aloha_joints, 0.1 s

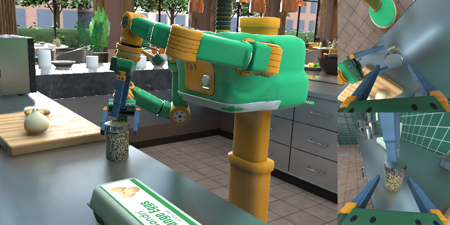R joints -14 7 33 128 -97 95 -61, 315 -122 948, 48 80 -37, 86 -51 1, 80. L joints 99 -4 -79 86 -89 93 -127, 332 -86 1021, 13 -13 -98, 61 79 -2, 80. Torso joints 809. Camera 774 835 1241, -53 -82 -22, -84 54 2
[1.732, -0.074, -1.385, 1.493, -1.558, 1.624, -2.221, 1.00, -0.240, 0.118, 0.582, 2.233, -1.694, 1.655, -1.070, 1.00, 0.809]

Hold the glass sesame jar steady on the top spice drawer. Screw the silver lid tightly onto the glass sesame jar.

[1.754, 0.076, -1.330, 1.791, -1.629, 1.554, -2.067, 1.00, -0.268, 0.262, 0.677, 2.308, -1.588, 1.687, -0.942, 1.00, 0.809]
